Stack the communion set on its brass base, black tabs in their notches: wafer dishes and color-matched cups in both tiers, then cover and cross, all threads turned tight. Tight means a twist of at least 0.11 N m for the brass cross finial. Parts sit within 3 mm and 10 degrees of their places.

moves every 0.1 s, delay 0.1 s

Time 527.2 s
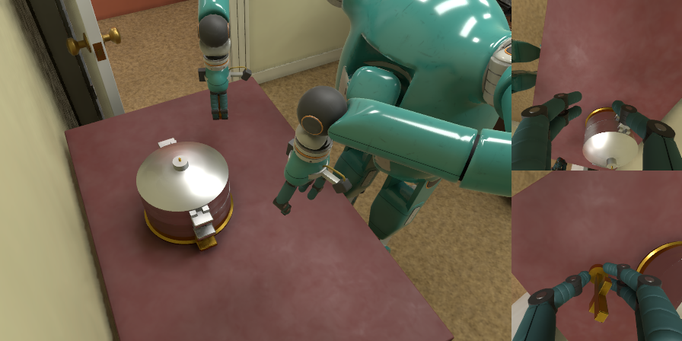C549 R474681459499600500506500400017t500483644i512517646m488517646e480599530 L519655370491599508430500429043t500531646i512471647m488471647e591596334

R483476449t500514494e490496455
R483475449e493496454
R482474449i500489496m500489496e497495453
R483475448e500496451
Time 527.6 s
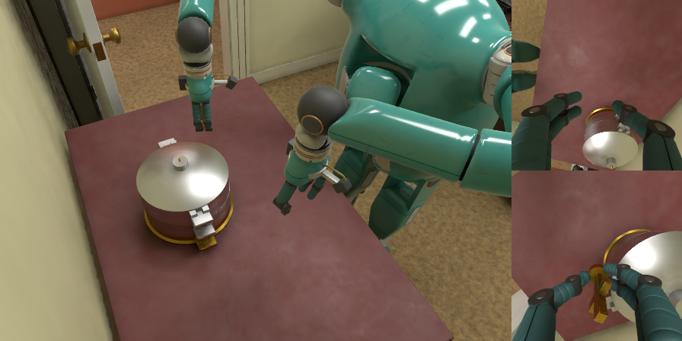C549 R466670437500600500506500400017t500483644i512517646m488517646e476598510 L519655370492599508430500429043t500531646i512471647m488471647e591596334

R483476449t500514495e503497450
R483478452e506499452
R485480457e508499455
R489493467e508503465
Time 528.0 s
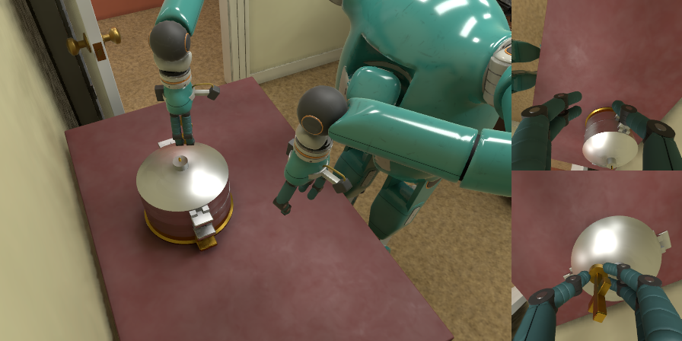C549 R459660416500600500506500400017t500483644i512517646m488517646e478597488 L518655369492599508430500429043t500531646i512471647m488471647e591596334

R492506479
R495510489t500512495i500490497m500491497
R498510496
R499506500i500491497
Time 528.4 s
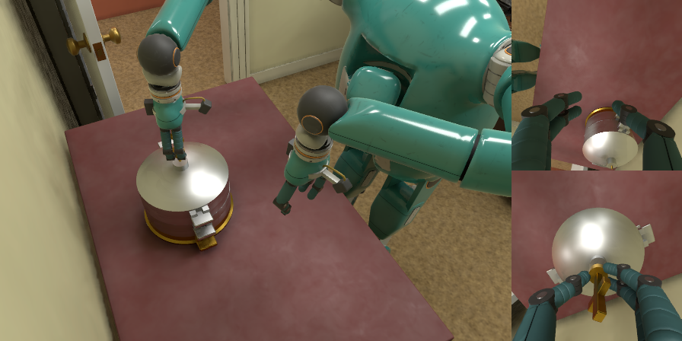C549 R457663410500600500506500400017t500483645i512517646m488517646e480600481 L519655370492599508430500429043t500531646i512471647m488471647e591596334

R500503501t500511496
R500502500m500492497
R500501500
hold
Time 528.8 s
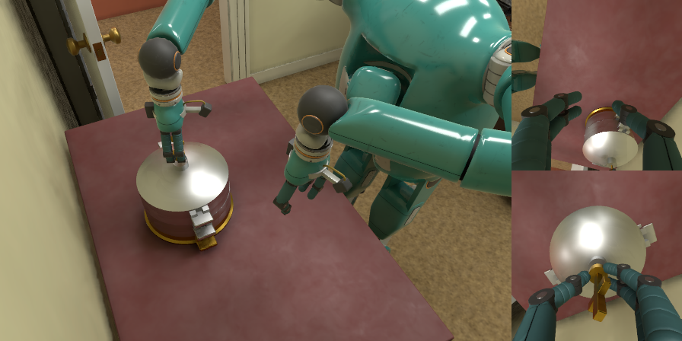C549 R457664410499600500506500400017t500482645i512517646m488517646e480601481 L519655370492599508430500429043t500531646i512471647m488471647e591596334

hold
R500502500
R500507500
R501510500
R501508500
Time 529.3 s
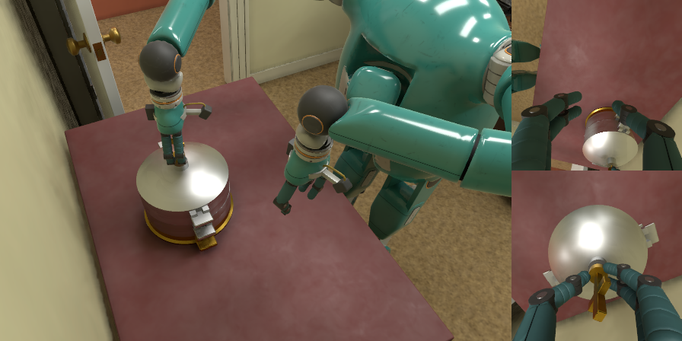C549 R457667410499600500506500400017t500483645i512517646m488517646e479602481 L519655370492599508430500429043t500531646i512471647m488471647e591596334

R500505500500509500500
R500504500500527500500
R501503500500539499500
R501502500500543499500
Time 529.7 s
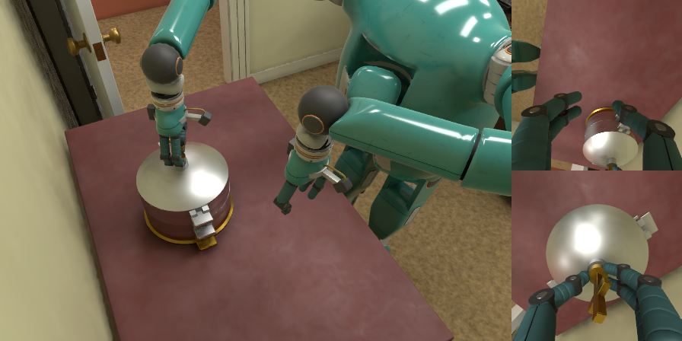C549 R457667410499600499472499404017t500483645i512517646m488517646e479602481 L519655370492599508430500429043t500531646i512471647m488471647e591596334

R501501499500544500500
R501501499500544500500
R501501499500544500500
R500501499500544500500
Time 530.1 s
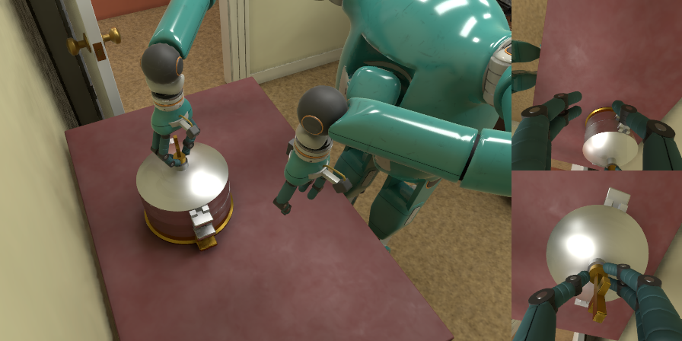C549 R458667410499600500420499441017t500483645i512517646m488517646e479601481 L519655370492599508430500429043t500531646i512471647m488471647e591596334

R500500499500544500500
R500500499500544500500
R500501499500534500500
R500501499500517500500
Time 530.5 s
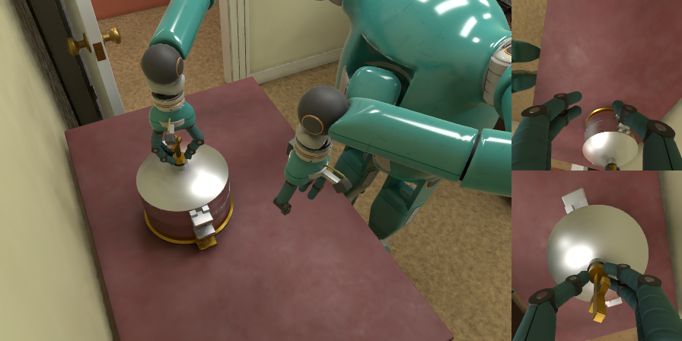C549 R458667409499600500400499497017t500482645i512517646m488517646e480601480 L519655370492599508430500429043t500531646i512471647m488471647e591596334

hold
hold
R500500500t500509497i500493498m500493498
R500499500500496500500t500503499i500498499m500498499e500496501
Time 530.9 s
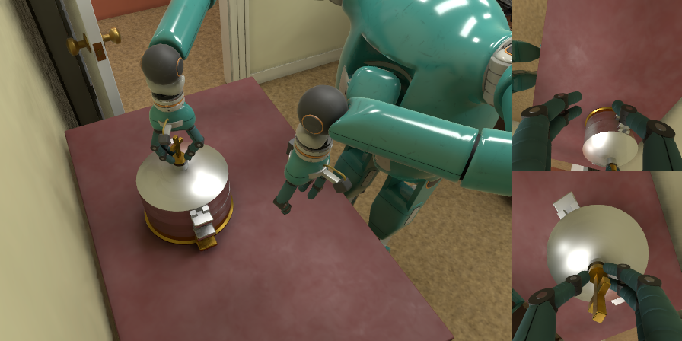C549 R458667409499600500400499501017t500482645i512517646m488517646e480601480 L519655370491599508430500429043t500531646i512471647m488471647e591596334

R500497500500476500500t500499500i500501500m500501500e500497501
R500496500500456499500t500498500i500502500m500502500
R499494500502447496500t500497500i500503500m500503500
R498495500505446494500t500496500i500504500m500504500e506506483
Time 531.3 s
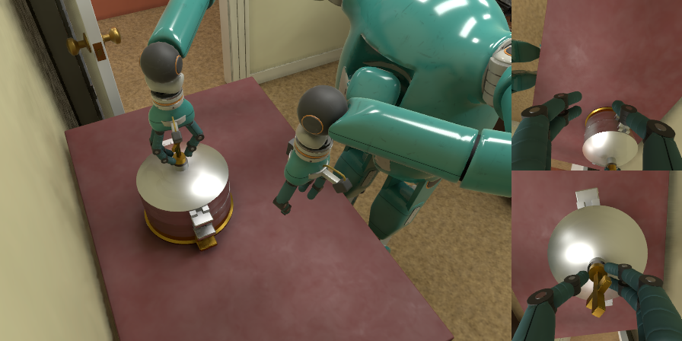C549 R458665409502600501414502448022t500480645i512519646m488519646e480602479 L519655370491599508430500429043t500531646i512471647m488471647e591596334

R498496499507445494500t500488500i500512500m500512500e509505476
R499495497508445495500t500485500i500515500m500515500e512503473
R500495497509445496500e513501474
R501493497510444498500t500493500m500507500e512498478
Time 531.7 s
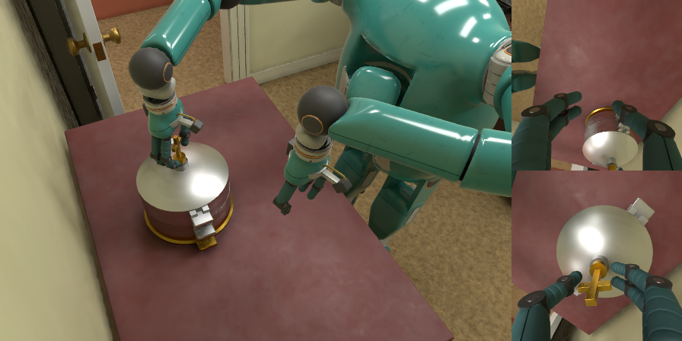C549 R457663409503599516480516403049t500466645i512533647m488533646e484603468 L519655370492599508430500429043t500531646i512471647m488471647e591596334

R502493498510445501500e509494487
R503493497509449502500e506491495
R503495493505468502500
R504500490
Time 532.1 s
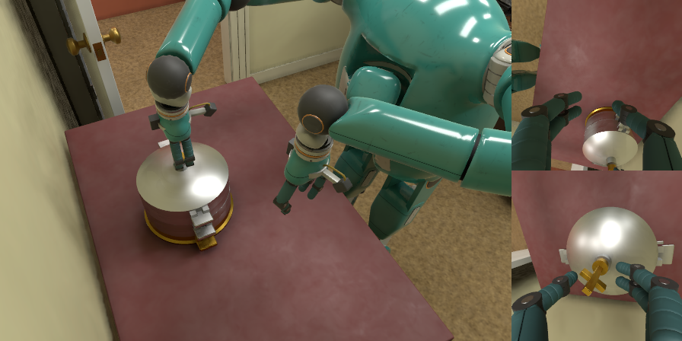C549 R458660407486596525546528416054t500464645i512535646m488535646e487600464 L519655370492599508430500429043t500531646i512471647m488471647e591596334

R505501494
R507500499
R510500501500500500500
R513500500
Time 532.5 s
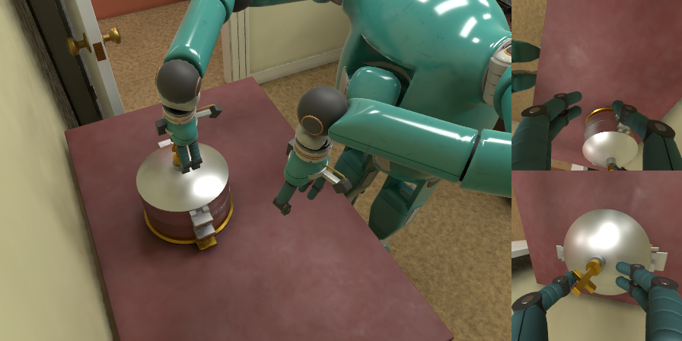C549 R461660406486596525546529416055t500463645i512535646m488535646e488600464 L519655370492599508430500429043t500531646i512471647m488471647e591596334

R514500496
R513500491
R510500486
R505500484t500502500
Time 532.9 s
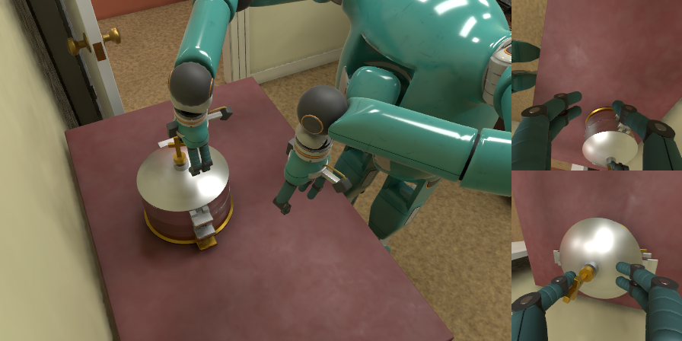C549 R466660403486596525546528416057t500461645i512535646m488535646e489600461 L519655370492599508430500429043t500531646i512471647m488471647e591596334

R498500484
R492500486t500503500
R488500490500500500500t500504500
R485500495
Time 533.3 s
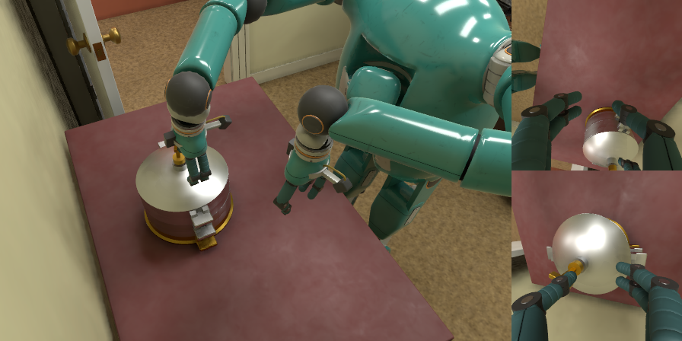C549 R464660397486596525546528416054t500464645i512535646m488535646e495603453 L519655370492599508430500429043t500531646i512471647m488471647e591596334

R484500501
R485500506
R488500511t500498500
R492501514t500497501
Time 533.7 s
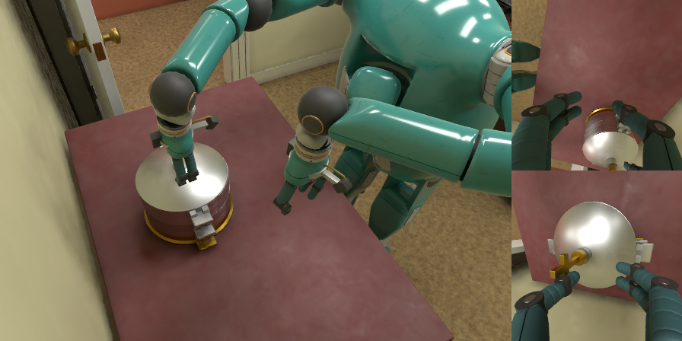C549 R458660399486596525546528416050t500468645i512535646m488535646e495604453 L519655369492599508430500429043t500531646i512471647m488471647e591596334

R497501516t500496501
R503500516t500495501e486490522
R510500513
R514500509t500496500
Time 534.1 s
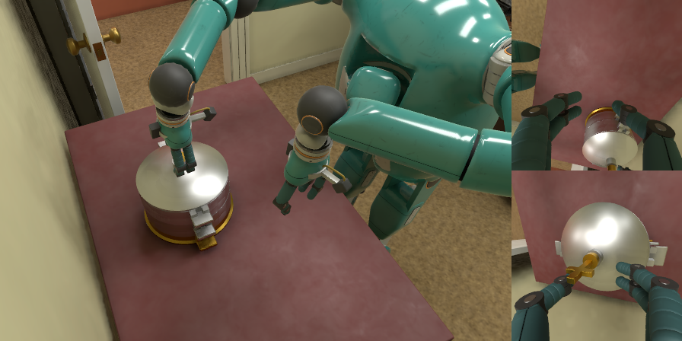C549 R458660405486596525546528416054t500464646i512535646m488535646e489601462 L518655370491599508430500429043t500531646i512471647m488471647e591596334

R516501503t500497500
R516500498
R514499492
R511499487t500501499
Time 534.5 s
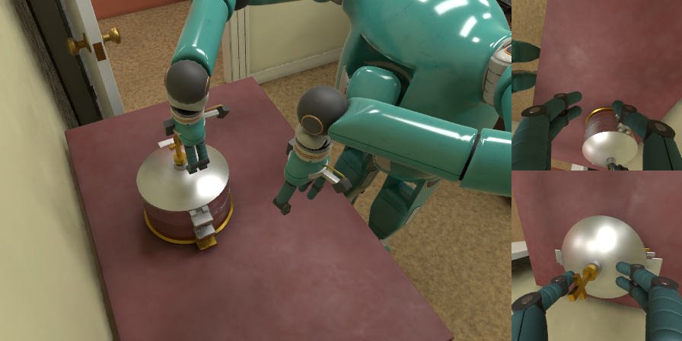C549 R465660405486596525546528416058t500460646i512535646m488535646e488600463 L518655370492599508430500429043t500531646i512471647m488471647e591596334

R506500484t500503499
R500500484
R494500486t500505500
R489500488t500505500
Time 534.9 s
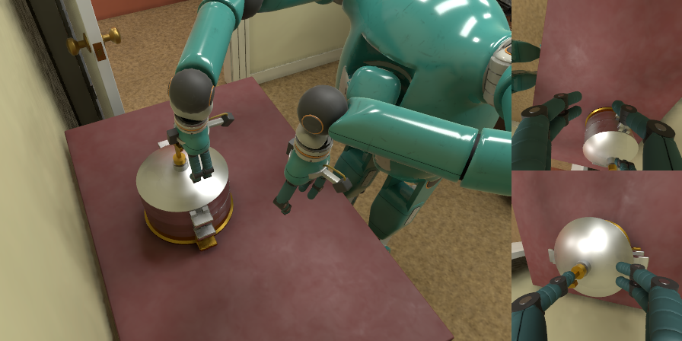C549 R465660398486596525546528416057t500461645i512535646m488535646e493602456 L519655370492599508430500429043t500531646i512471647m488471647e591596334

R485500493t500504500
R483500499t500503500
R485500504t500501500
R488500508t500499500
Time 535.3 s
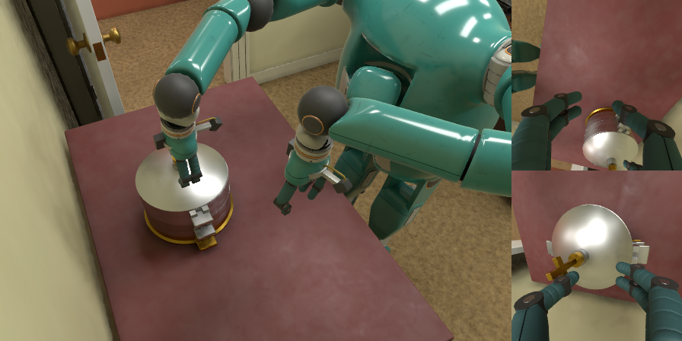C549 R459660397486596525546528416051t500467645i512535646m488535646e497605451 L519655369492599508430500429043t500531646i512471647m488471647e591596334

R491500509
R494501508t500496500
R498501505
Rt500495500
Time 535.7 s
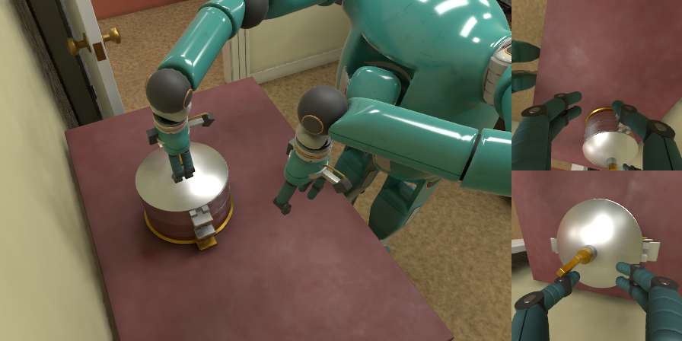C549 R457660400486596525546528416052t500466645i512535646m488535646e494604454 L519655370492599508430500429043t500531646i512471647m488471647e591596334

Rt500495501
hold
hold
hold
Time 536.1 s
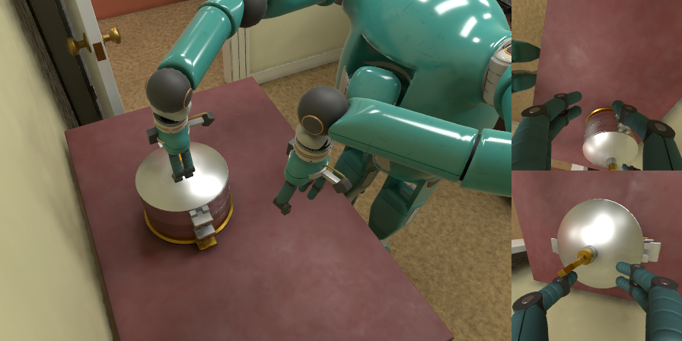C549 R457660400486596525546528416055t500463646i512535646m488535646e494604454 L519655370492599508430500429043t500531646i512471647m488471647e591596334

hold
R500501504
R500501507
R501501510
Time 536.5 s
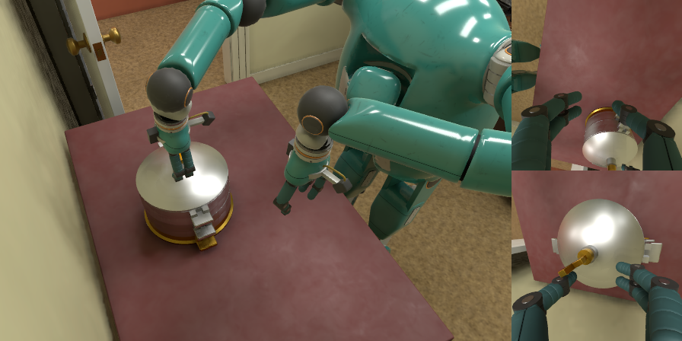C549 R457661401486596525546528416055t500463646i512535646m488535646e492604457 L519655369492599508430500429043t500531646i512471647m488471647e591596334

R505501511e489492516
R509500511t500499500
R512499508
R514499503
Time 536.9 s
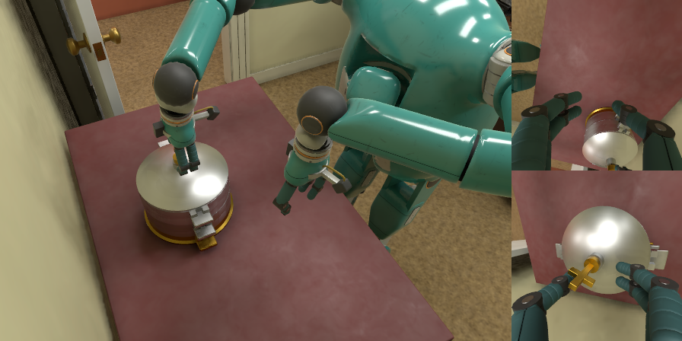C549 R461661406486596525546528416057t500461646i512535646m488535646e488600463 L518655370492599508430500429043t500531646i512471647m488471647e591596334

R515500498
R514500493t500501500
R512500489
R507500486500501500500t500503499
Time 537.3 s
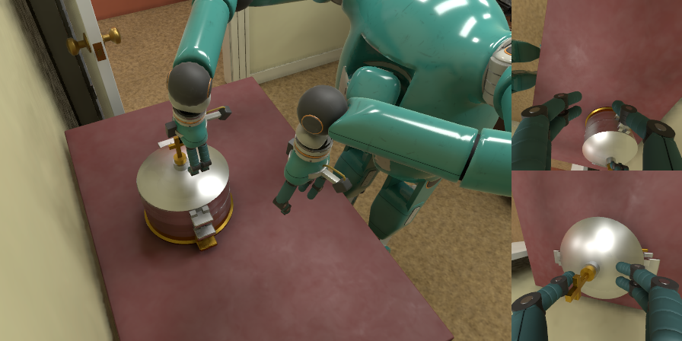C549 R465661403486596525546528416058t500460646i512535646m488535646e489600462 L519655370492599508430500429043t500531646i512471647m488471647e591596334

R502500485t500504499
R496500485
R491500487t500504500
R487500492500500500500t500504500
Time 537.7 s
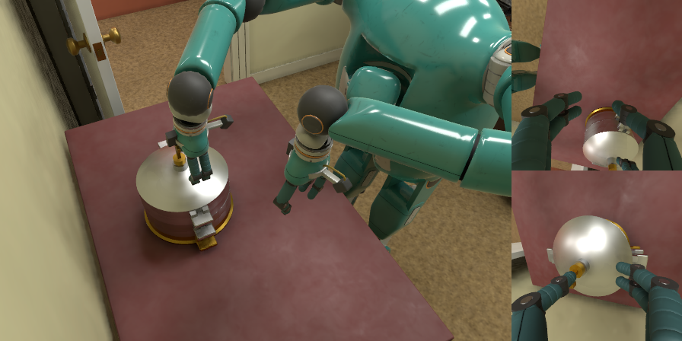C549 R465661397487596525545528415055t500463645i512535646m488535646e494603454 L519655370492599508430500429043t500531646i512471647m488471647e591596334

R484500496
R484500501
R486500506500501500500
R489500511t500498500
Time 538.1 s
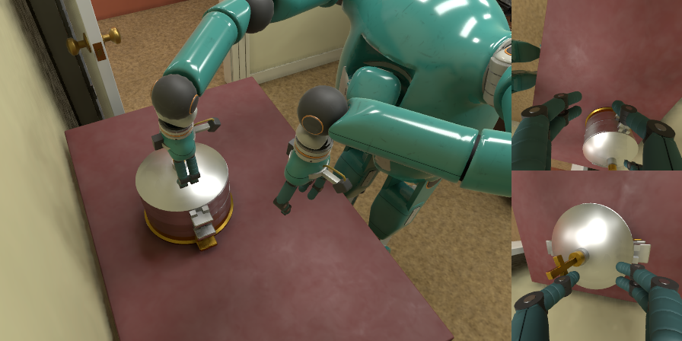C549 R458661398487596525544528415051t500467645i512535646m488535646e497605451 L519655369492599508430500429043t500531646i512471647m488471647e591596334

R492501514
R497501516t500495501
R503500515t500495501e485490522
R509499513t500495501e488489519
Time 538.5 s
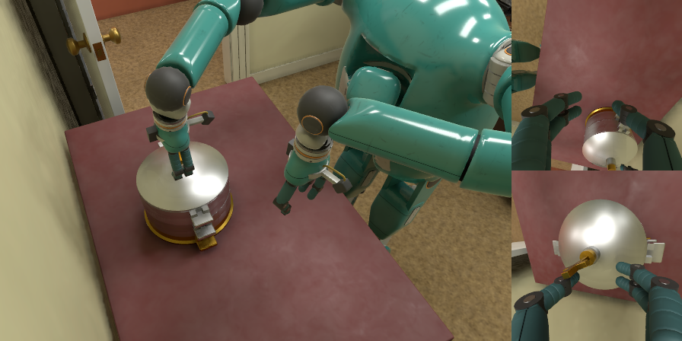C549 R457661404487596525544528415053t500465646i512535646m488535646e490602459 L518655370492599508430500429043t500531646i512471647m488471647e591596334

R513499509500501500500
R515500504t500497500
R515501499
R514500494
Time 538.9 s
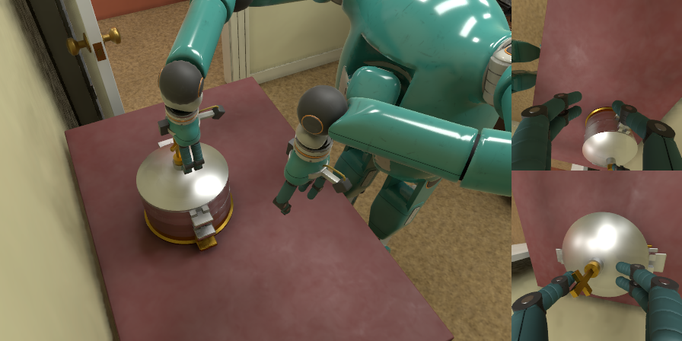C549 R463661405487596525544528415058t500460646i512535646m488535646e488600463 L519655370492599508430500429043t500531646i512471647m488471647e591596334

R512500489t500501500
R507500486t500502500
R503500485500501500500t500503500
R497499485t500504499
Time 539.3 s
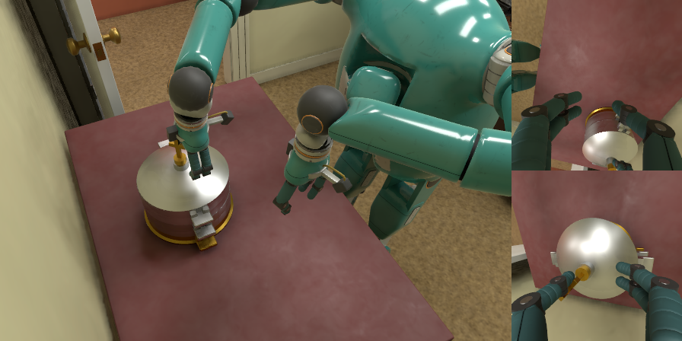C549 R466661400487596525543528414059t500459646i512535646m488535646e491601458 L519655370492599508430500429043t500531646i512471647m488471647e591596334

R492499486t500505499
R489500490t500505499
R487500495t500504500
R487501499
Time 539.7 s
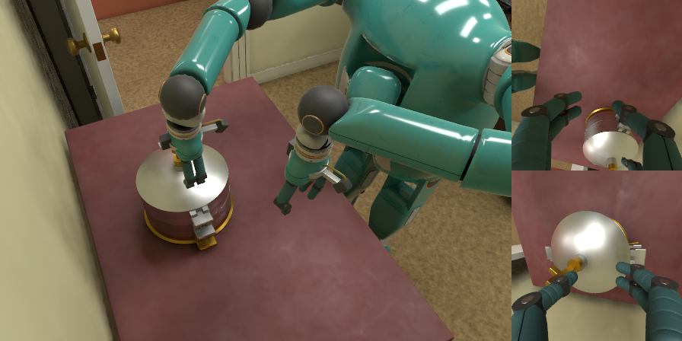C549 R461661396487596525543528414052t500466645i512535646m488535646e497604451 L519655370492599508430500429043t500531646i512471647m488471647e591596334

R491501500500500500500
R498501496t500498500
R501501494499500500500
R491499498495500498500t500497500
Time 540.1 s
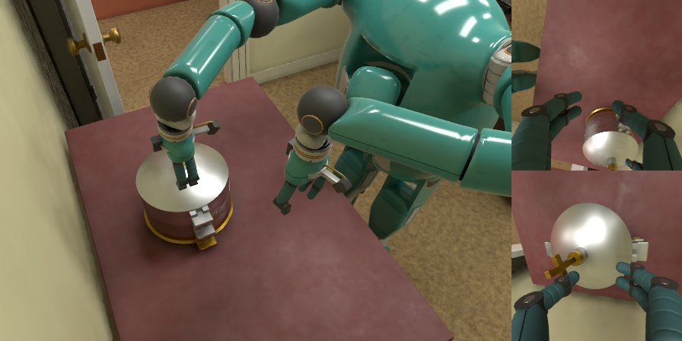C549 R460661395488596525543528414053t500465645i512535646m488535646e500606447 L519655370492599508430500429043t500531646i512471647m488471647e591596334

R478497505490500495500
R479497515489500494500
R488497521490500495500
R496496524491500496500t500504500i500496500m500496500e466487552
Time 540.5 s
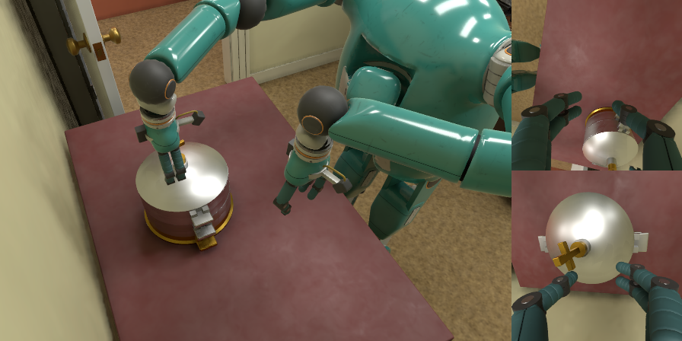C549 R453660400494599510544512411054t500464645i512535646m488535646e489604461 L518655370492599508430500429043t500531646i512471647m488471647e591596334

R507496526491500496500t500511500i500488500m500488500e472487554
R515495526492500496500t500512500e477491552
R512496516495500497500t500511500i500488500m500489500e488496532
R505501506t500507499i500495499m500495499
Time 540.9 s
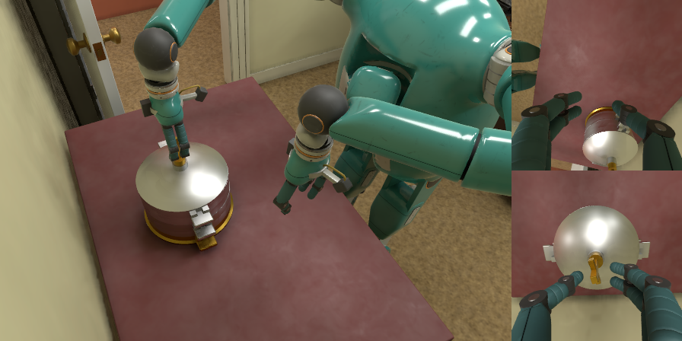C549 R457658409499600499544500410029t500476645i512523646m488523646e480600481 L519655370492599508430500429043t500531646i512471647m488471647e591596334

Rt500502500i500498500m500498500
Rt500505499i500495499m500496499
Rt500515495i500488497m500489497
Rt500502500i500498500m500499500
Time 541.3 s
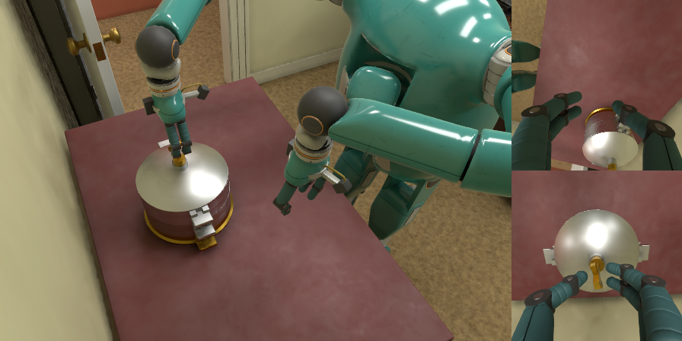C549 R457658409499600499544500410018t500483644i512518645m488518645e480600481 L519655370492599508430500429043t500531646i512471647m488471647e591596334

R500501500t500508498i500494499m500493499
Rt500492503i500505502m500504502
hold
hold
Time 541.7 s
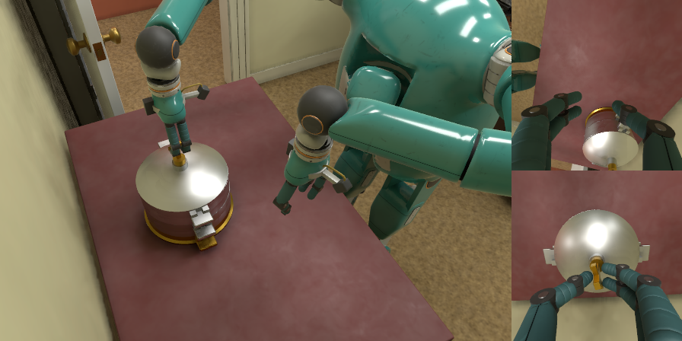C549 R457658409499600499544500410018t500482645i512517646m488517646e480600481 L519655370492599508430500429043t500531646i512471647m488471647e591596334

hold
hold
R500500500500496500500t500504500i500495500m500496500
R499500499500488500500
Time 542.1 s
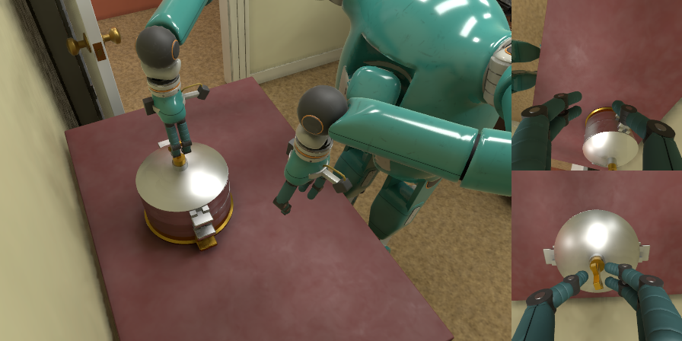C549 R457658409499600499546500411022t500480645i512519647m488519646e480600481 L519655370492599508430500429043t500531646i512471647m488471647e591596334

R499500499500483500500t500504500i500495500m500496500
R500500500500483500500t500504500i500495500m500496500
R500500500500487500500t500504500i500495500m500496500
R500500500500494500500t500504500i500495500m500496500
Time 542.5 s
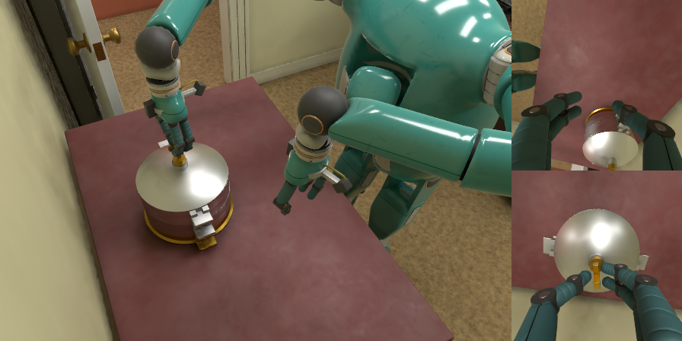C549 R457658409500600499566500424011t500485645i512512647m488514646e480601481 L519655370492599508430500429043t500531646i512471647m488471647e591596334

Rt500504500i500495500m500496500
Rt500504500i500499500m500496500
R500500501500504500500t500502500i500500499m500496500
R500502501500510500500t500499500m500498500
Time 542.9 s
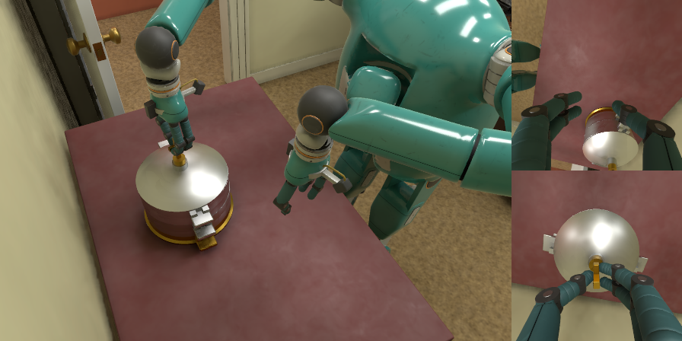C549 R457658409500600499563500422006t500488646i512511647m488511647e480601481 L519655370492599508430500429043t500531646i512471647m488471647e591596334

R500503501500521500500t500510495i500489496m500492496
R500503501500534500500t500521489i500481492m500483492
R500502501500542500500t500529483i500476489m500477488
R500501500500544499500i500478489
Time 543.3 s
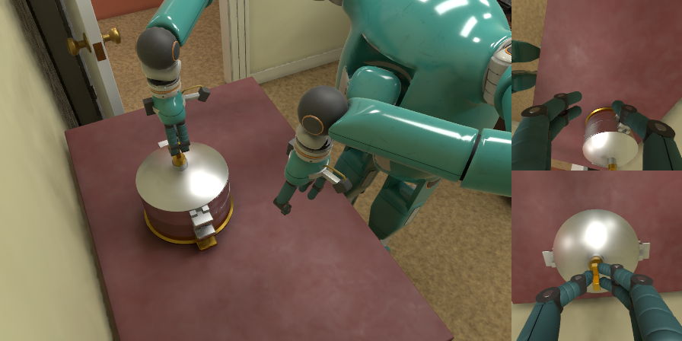C549 R457659409499600499516499401002t500490645i512508646m488510646e480601481 L519655370492599508430500429043t500531646i512471647m488471647e591596334

R500502500500545499500t500527484
R500502500500545500500
R500502500501541500500m500477488
R500502500500530500500
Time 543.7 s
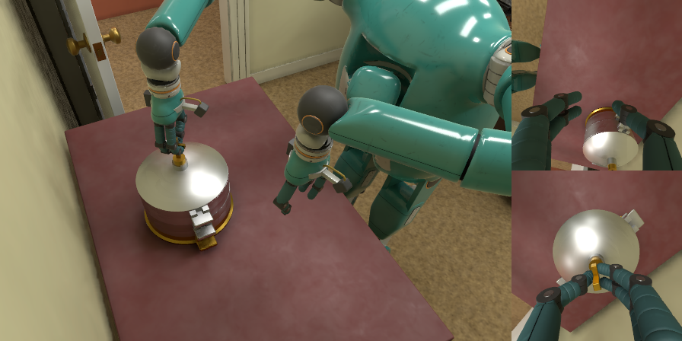C549 R457659409499600500461499408002t500490645i512507646m488511646e480601480 L519655370492599508430500429043t500531646i512471647m488471647e591596334

R500502500500519500500
R500502501500509499500
Ri500481490m500474487
R500502500500501500500
